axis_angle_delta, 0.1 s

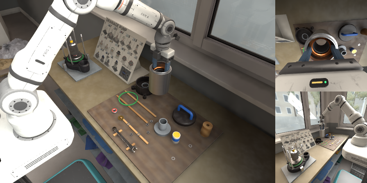R 651 -138 230, 0 0 -100, 0 -100 0, 67. Base. Camera 45 -650 809, 49 55 -68, 74 -67 -1

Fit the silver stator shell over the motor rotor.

position: -1.5 5.4 4.4; rotation: -0.07 -1.00 0.01 0.4; gripper: 7.8
base: 0.0 0.0 0.0
